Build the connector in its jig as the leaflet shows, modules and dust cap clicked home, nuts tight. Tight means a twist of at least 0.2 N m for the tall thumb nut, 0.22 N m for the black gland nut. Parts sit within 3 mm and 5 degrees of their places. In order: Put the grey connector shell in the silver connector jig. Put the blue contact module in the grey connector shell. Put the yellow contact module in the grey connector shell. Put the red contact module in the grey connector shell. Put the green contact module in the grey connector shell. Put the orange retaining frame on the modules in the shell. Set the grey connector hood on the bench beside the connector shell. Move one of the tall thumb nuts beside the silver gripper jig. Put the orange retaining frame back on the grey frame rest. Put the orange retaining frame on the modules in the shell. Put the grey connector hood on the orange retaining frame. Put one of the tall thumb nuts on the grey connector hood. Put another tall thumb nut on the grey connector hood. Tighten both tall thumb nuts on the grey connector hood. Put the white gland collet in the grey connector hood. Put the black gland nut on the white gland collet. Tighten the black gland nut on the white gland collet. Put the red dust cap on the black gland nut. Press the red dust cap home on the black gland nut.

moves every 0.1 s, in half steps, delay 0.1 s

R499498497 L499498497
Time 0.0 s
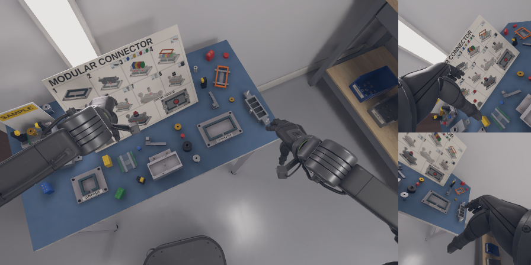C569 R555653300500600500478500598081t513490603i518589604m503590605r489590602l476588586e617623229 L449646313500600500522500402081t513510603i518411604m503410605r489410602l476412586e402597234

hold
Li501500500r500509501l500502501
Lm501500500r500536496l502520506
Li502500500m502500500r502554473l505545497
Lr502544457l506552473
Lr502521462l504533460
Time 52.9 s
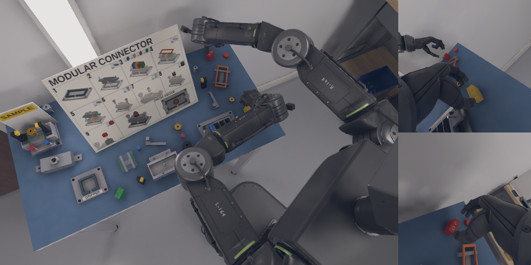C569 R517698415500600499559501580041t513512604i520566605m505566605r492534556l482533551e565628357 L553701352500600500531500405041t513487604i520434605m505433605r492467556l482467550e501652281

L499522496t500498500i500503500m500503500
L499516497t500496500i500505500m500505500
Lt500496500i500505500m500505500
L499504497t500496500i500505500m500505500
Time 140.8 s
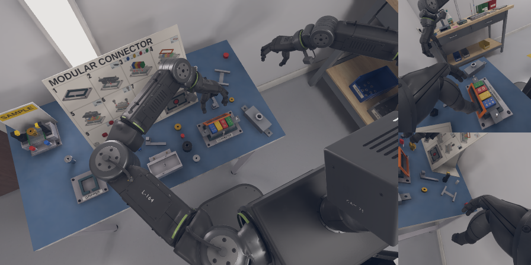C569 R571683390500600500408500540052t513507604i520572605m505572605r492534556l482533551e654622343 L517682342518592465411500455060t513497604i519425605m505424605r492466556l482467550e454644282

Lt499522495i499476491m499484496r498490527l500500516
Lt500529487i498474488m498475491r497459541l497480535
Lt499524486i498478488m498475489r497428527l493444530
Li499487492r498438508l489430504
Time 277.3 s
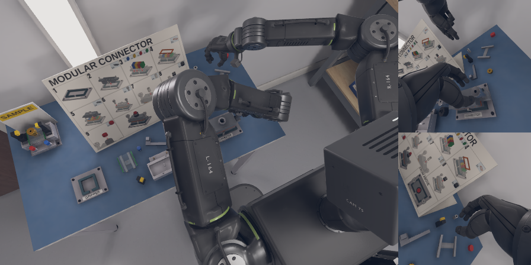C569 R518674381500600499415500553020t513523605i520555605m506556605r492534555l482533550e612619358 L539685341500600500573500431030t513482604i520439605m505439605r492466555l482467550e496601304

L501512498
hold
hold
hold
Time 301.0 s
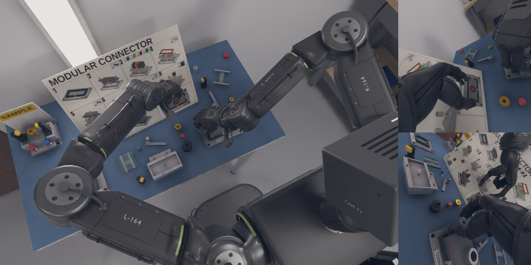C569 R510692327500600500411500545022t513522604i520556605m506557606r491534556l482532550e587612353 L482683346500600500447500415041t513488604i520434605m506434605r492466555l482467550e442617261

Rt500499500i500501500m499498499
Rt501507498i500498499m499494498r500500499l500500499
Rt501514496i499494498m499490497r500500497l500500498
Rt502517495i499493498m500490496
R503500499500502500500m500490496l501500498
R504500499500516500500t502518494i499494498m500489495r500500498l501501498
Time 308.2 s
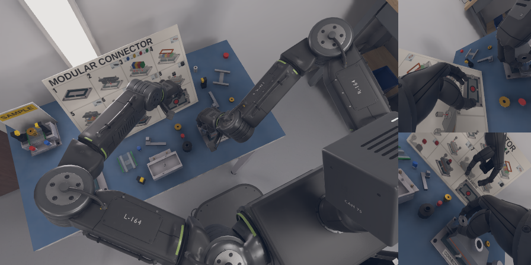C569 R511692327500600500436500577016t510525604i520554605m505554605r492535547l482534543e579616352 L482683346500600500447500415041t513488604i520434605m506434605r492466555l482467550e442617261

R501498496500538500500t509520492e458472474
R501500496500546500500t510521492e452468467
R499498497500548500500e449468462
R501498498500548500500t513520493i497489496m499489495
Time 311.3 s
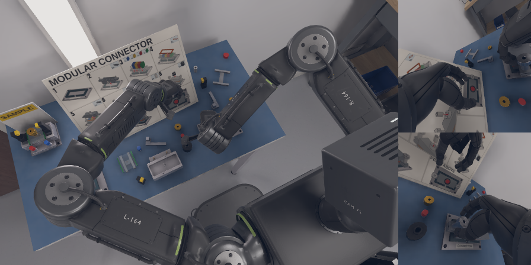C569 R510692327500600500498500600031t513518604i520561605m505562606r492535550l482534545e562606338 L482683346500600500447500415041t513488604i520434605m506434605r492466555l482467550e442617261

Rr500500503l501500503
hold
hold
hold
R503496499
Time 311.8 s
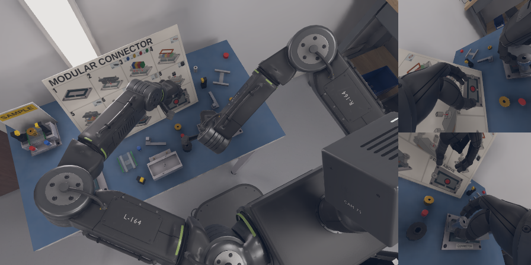C569 R510692327500600500498500600030t512518604i520560605m505561606r492534555l482533550e562606338 L482683346500600500447500415041t513488604i520434605m506434605r492466555l482467550e442617261

R503484499
R503472503e511478499
R506468525500496500500e527482513
R510472552500488500500e546496532
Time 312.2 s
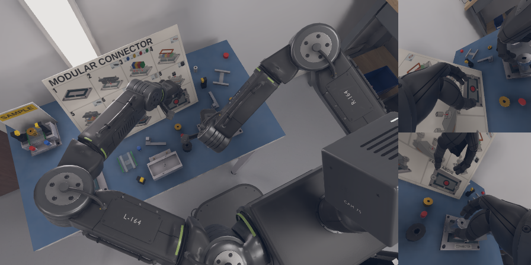C569 R510689327500600500498500600030t512518604i520560605m505561606r492534555l482533550e562604338 L482683346500600500447500415041t513488604i520434605m506434605r492466555l482467550e442617261

R515482583500476500500e570508550
R519490603500466500500
R522496614502458501500
R521498616502454501500t500503500i500498500m500497500
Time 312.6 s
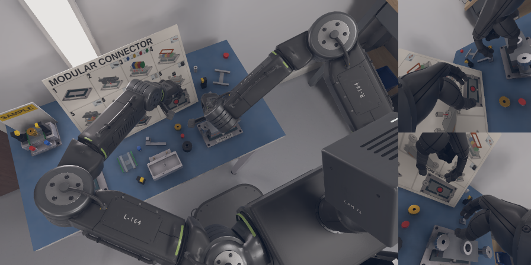C569 R511687341501600499483501599030t512518604i520560605m505561606r492534555l482533550e573604345 L482683346500600500447500415041t513488604i520434605m506434605r492466555l482467550e443617261

R519498616501452503500t500505500i500496500m500495500
R517498617499452502500t500501500i500500501m500499500e583506529
R508498618502452501500t501507499i500497500m500496499
R495496618502452501500t500501500m500499500
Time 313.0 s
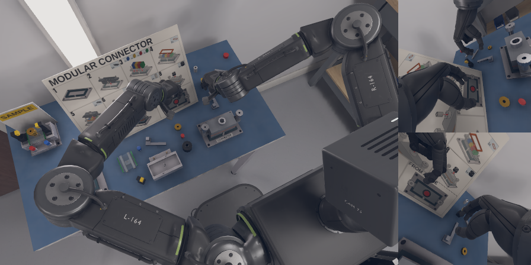C569 R514687361501600499457501590024t512521604i520559606m505557606r492534555l482533550e588605352 L482683346500600500447500415041t513488604i520434605m506434605r492466555l482467550e442617261

R479496615501452503500t501506499i500495499m500496499e533544521
R467498613501452503500t501513496i499492498m500493497r500500498l500500498e513554519
R460500611501452503500t500499500i500500501m500501500r499500500l500499500
R454506607501452503500i500502501m500503501r500500501
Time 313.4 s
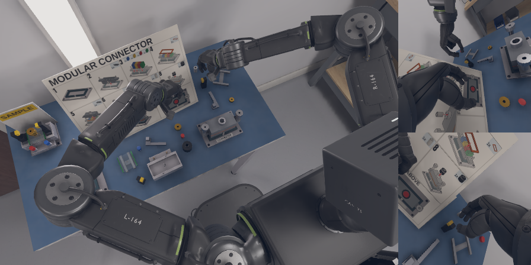C569 R510687381501600499433502574008t513531602i519552604m505552603r492534554l482533549e595610355 L482683346500600500447500415041t513488604i520434605m506434605r492466555l482467550e442617261

R457520593501458503500m500504502l500500501
R464540577503466503500
R478554549503478503500
R488558525501488503500
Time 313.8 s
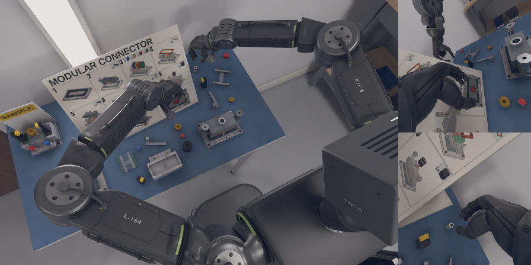C569 R503691397501600499417502556019t513523604i520555606m505556605r492534556l482533550e589622356 L482683346500600500447500415041t513488604i520434605m506434605r492466555l482467550e442617261

R496548507501494503500
R500536500
R501520498
hold
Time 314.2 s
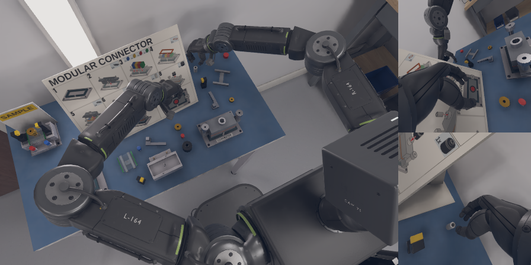C569 R502699399501600500415501553020t513523604i520555606m505556605r492534556l482533550e586631356 L482683346500600500447500415041t513488604i520434605m506434605r492466555l482467550e442617261

hold
hold
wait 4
R504498495
hold
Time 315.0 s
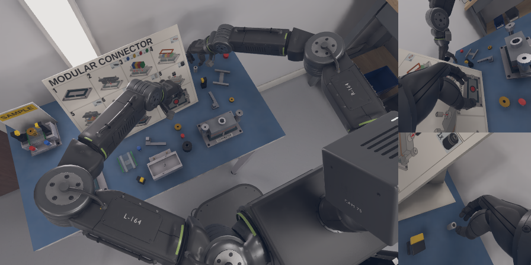C569 R502700399500600500415500553020t513523604i520555606m505556605r492534556l482533550e586632356 L482683346500600500447500415041t513488604i520434605m506434605r492466555l482467550e442617261

R503498497
hold
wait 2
R501508496
R502518494
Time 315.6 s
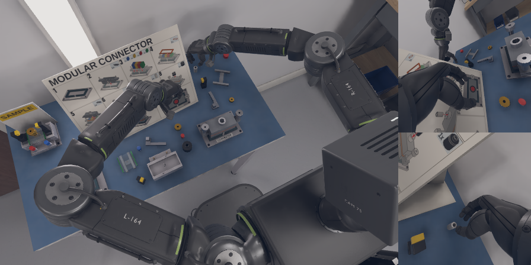C569 R502700399500600500415500553020t513523604i520555606m505556605r492534556l482533550e586632356 L482683346500600500447500415041t513488604i520434605m506434605r492466555l482467550e442617261

R502528494e489516496
R504530495e489514496
R503528497
R503522497t500502501i500496500m500497500
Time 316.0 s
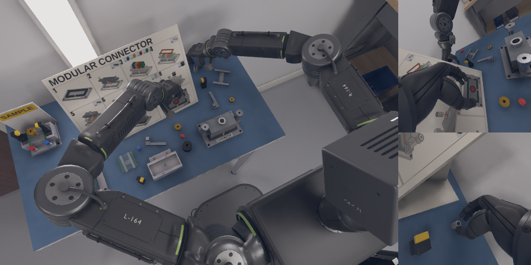C569 R502705398500600500415500553020t513523604i520555606m505556605r492534556l482533550e585633355 L482683346500600500447500415041t513488604i520434605m506434605r492466555l482467550e442617261

R503516497t500504501i500494500m500495500
R503510497i500494500m500495500
Rt500506500i500493500m500494500
Rt500506500i500493500m500494500
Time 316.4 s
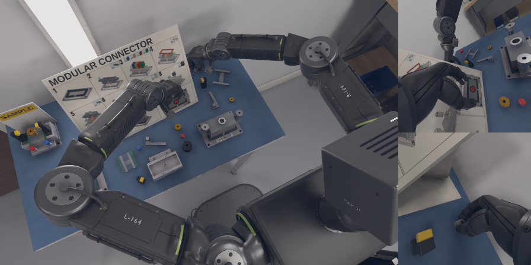C569 R502708398500600500415500553011t513526605i520550606m505551606r492534556l482533550e584635355 L482683346500600500447500415041t513488604i520434605m506434605r492466555l482467550e442617261

R501498498499500502500t500501500m500496500
Rt500507497i499496498m500498498r500500499
Rt501514495i498495497m500496497r500500497l500500498
Rt502519493i498494496m500494496l501500498
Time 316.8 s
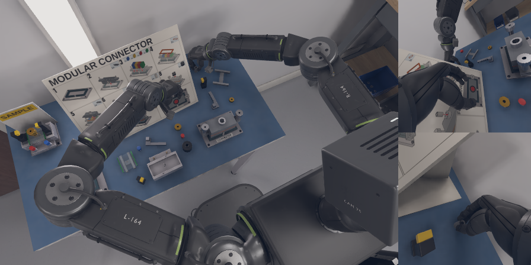C569 R502708398500600500415500553008t512527605i520546606m505549606r492534555l482533550e584636355 L482683346500600500447500415041t513488604i520434605m506434605r492466555l482467550e442617261

R503498497t502516494
Rt502515495r500500498l501500498
Rm499492496r500500498
R503488497t502514495i498492497r500500498l500500498 L506494489
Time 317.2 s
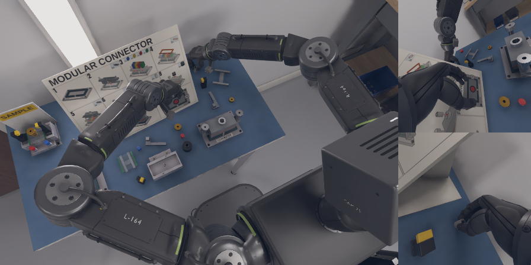C569 R502708398500600500415500553006t513529604i520547605m506549605r492534552l483533547e584636355 L482683346500600500447500415041t513488604i520434605m506434605r492466555l482467550e442617261

R503468497 L512488475
R503438497499502497500r500500498l500500498 L522486451e493486470
R503408497497506495500 L532488426e490484455
R510390489495510490500 L541492406e488486441
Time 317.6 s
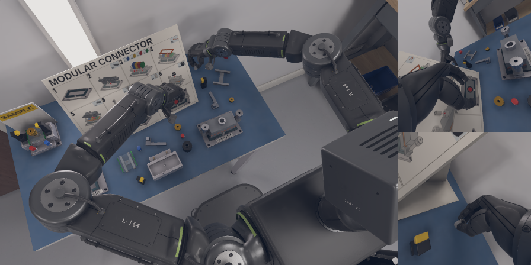C569 R502701398500600499416501554006t513529604i519547605m505549605r492534550l482533545e585633355 L484681341500600500447500415041t513488604i520434605m506434605r492466555l482467550e442616258

R524386470492512487500m500493497r499501498l500501499 L548498392
R545406445489514484500 L549514390e482524431
R566440421487516483500 L546534399e483540442
R573470400487516483500 L536558423
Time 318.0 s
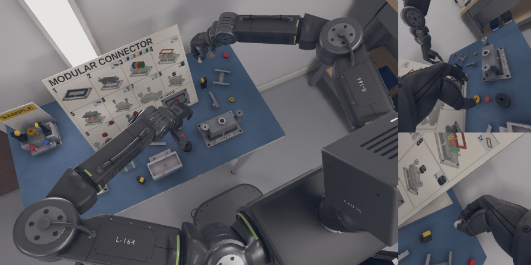C569 R507684392507600494420509560006t513529604i519547605m505549605r491534548l482534544e589620356 L492682324500600501447500415041t513488604i520434605m506434605r492466555l482467550e439615247

R568490383487516483500t501514495r500501499l500501499e542438493 L524572453
R554498374485516482500e525446487 L512576477
R541502368485516482500e507454485 L506568489
R530502363484516484500e494462485 L502556494
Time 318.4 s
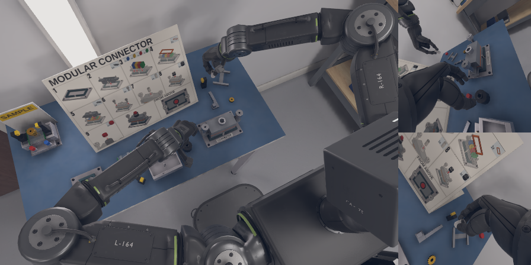C569 R517682373515598486428520566006t513529604i519547605m505549605r491535547l482535543e598608355 L495694316500600500447500415041t513488604i520434605m506434605r492466555l482467550e437623243

R526500363484516484500e486466485 L503540497
R524500369483514486500e480472485 L503526499
R524502382485512487500
R520506399489510490500
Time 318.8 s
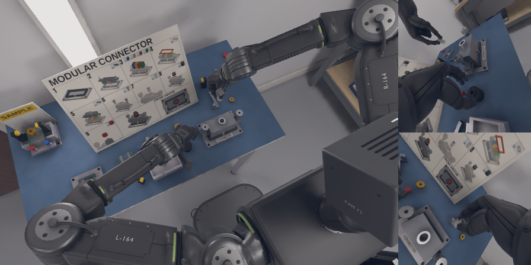C569 R521682350521595477436532570006t513529604i519547605m505549605r491535547l482535543e596601352 L495701315500600500447500415041t513488604i520434605m506434605r492466555l482467550e437627244

R517512417492506493500
R510516442
R507520466
R505518485
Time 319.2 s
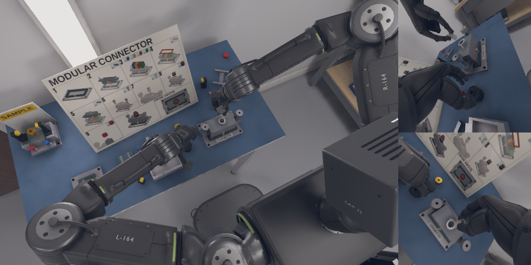C569 R524684337524593472440537571006t513529604i519547605m505549605r491535547l482535543e593599350 L495701315500600500447500415041t513488604i520434605m506434605r492466555l482467550e437627245

R504512495
hold
hold
hold
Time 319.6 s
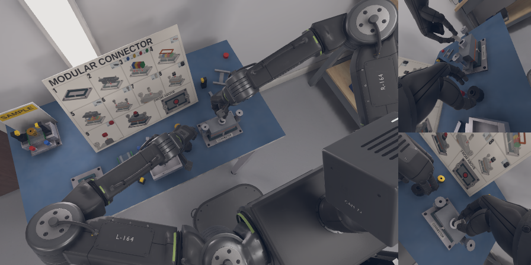C569 R524686336524593472440537571006t513529604i519547605m505549605r491535547l482535543e592600351 L495701316500600500447500415041t513488604i520434605m506434605r492466555l482467550e437627245

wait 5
R502500501
hold
hold
hold
R501498496503500499500
R499498496505500497500
R498500493507500498500
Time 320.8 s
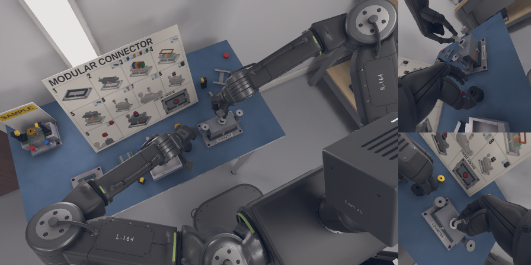C569 R524686336524593472440537571006t513529604i519547605m505549605r491535547l482535543e592600351 L495701316500600500447500415041t513488604i520434605m506434605r492466555l482467550e437627245

hold
R501502496
R503504499
R503506499
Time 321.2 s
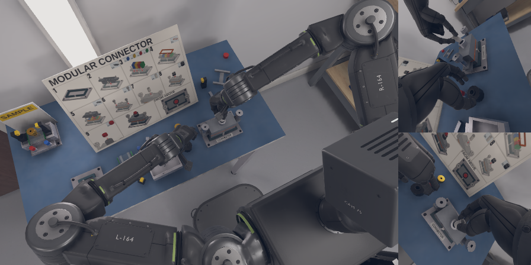C569 R523686336525593475440536572006t513529604i519547605m505549605r491535547l482535543e590600350 L495701315500600500447500415041t513488604i520434605m506434605r492466555l482467550e437627245

R502506501
R500504500
R502504501502500501500
R503502497512500508500e497488495
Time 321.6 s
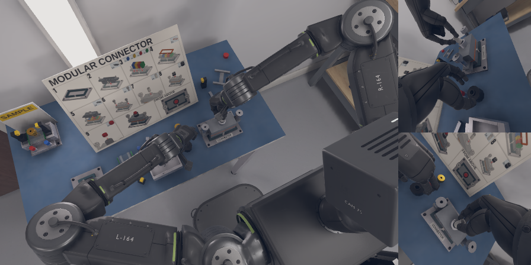C569 R523687336525593475440536572006t513529604i519547605m505549605r491535547l482535543e590600350 L495701316500600500447500415041t513488604i520434605m506434605r492466555l482467550e437627245

R508500494522500518500
R509500490528498524500
R512500489529500526500
R512500489529500526500e497494497
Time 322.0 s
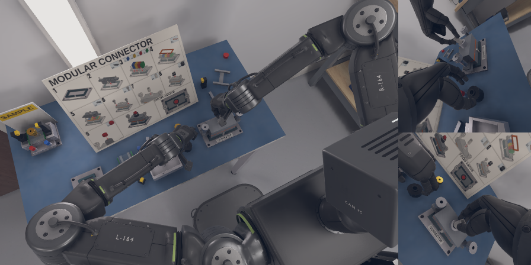C569 R523688336518597484438524575006t513529604i519547605m505549605r491535547l482535543e590598349 L495701315500600500447500415041t513488604i520434605m506434605r492466555l482467550e437627245

R510502489528500524500
R508504490522500518500
R507506492515500513500
R506508496
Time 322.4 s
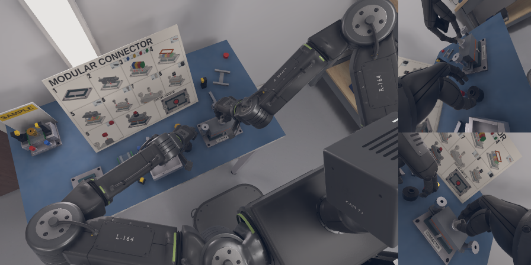C569 R524688334504600500436503577006t513529604i519547605m505549605r491535547l482535543e589598349 L495701316500600500447500415041t513488604i520434605m506434605r492466555l482467550e437627245

R505508497
R503510499
R503508499
R503506499
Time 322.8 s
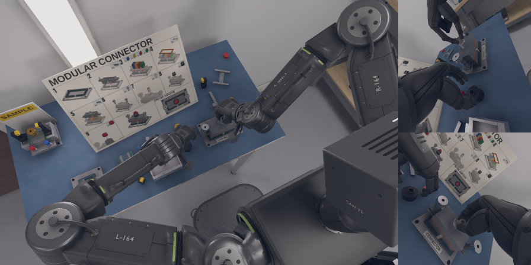C569 R525690334501600503436498577006t513529604i519547605m505549605r491535547l482535543e588600349 L495701316500600500447500415041t513488604i520434605m506434605r492466555l482467550e437627245

hold
Rt500514495i499492497m500492496r500501499
hold
hold
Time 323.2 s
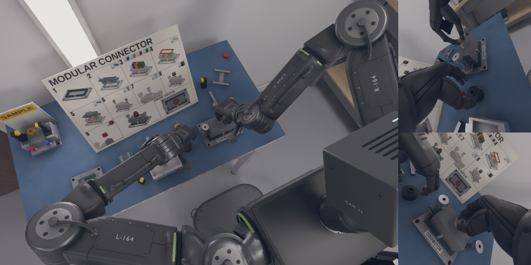C569 R525691334501600503436498577006t513529604i520547605m505549605r492535547l482535543e588600350 L495701316500600500447500415041t513488604i520434605m506434605r492466555l482467550e437627245

hold
hold
hold
hold
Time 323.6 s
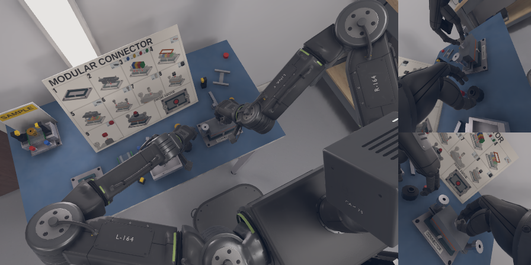C569 R525691334501600503436498577006t512529604i520547605m506549605r492536547l482535543e588600350 L495701316500600500447500415041t513488604i520434605m506434605r492466555l482467550e437627245

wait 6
Rt502514496
hold
hold
hold
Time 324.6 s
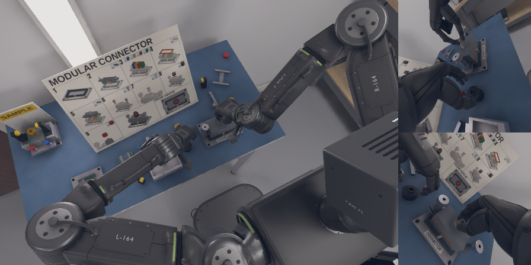C569 R525691334501600503436498577006t512529605i520547605m506549605r492536547l482535543e588600350 L495701316500600500447500415041t513488604i520434605m506434605r492466555l482467550e437627245

hold
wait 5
Rt503515495i498493498
hold
hold
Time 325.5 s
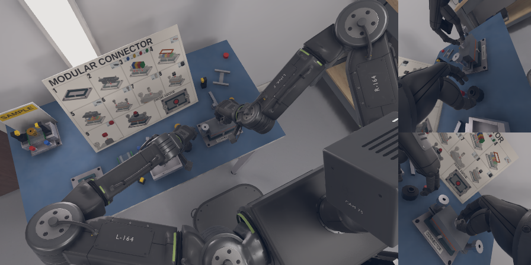C569 R525691334501600503436498577006t513529605i520547606m506549605r492536547l482535543e588600350 L495701316500600500447500415041t513488604i520434605m506434605r492466555l482467550e437627245

Rt501508497i499496498m499495498 L503508499
R503500499t499501500i500499500m500499500 L503520499500502500500
Rt499499500i500501500m500501500 L503528499
Rt500499500i500502500m501502500 L501532498
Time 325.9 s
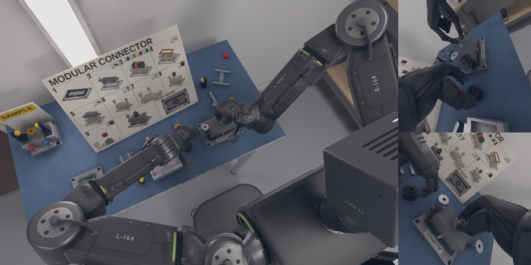C569 R525690334501600503436498577008t513528605i520547606m505549605r492536547l482535543e588600350 L495703316500600500447500415041t513488604i520434605m506434605r492466555l482467550e437628245

Rt500499500i500503500m500503500 L501528498
Rt500498500i500503500m500503500 L503524499t500497500i500502500m500503500
Rt500495500i500508500m500507500r500500501l500499502 L503516499t500494500i500505500m500505500
R503498499t500496500i500509500m500504500r500498505l500499503 L503510499
